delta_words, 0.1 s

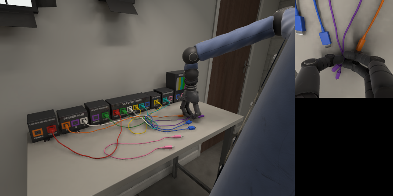R 258 416 856, 9 99 5, -43 0 90, 0, tips 0 -11 158, 15 8 159, -15 6 160. Base. Camera 423, 0 33 95, 100 0 0

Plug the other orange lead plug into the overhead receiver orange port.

R right 0 open 12t500493501i500510501m500512500 B500500500
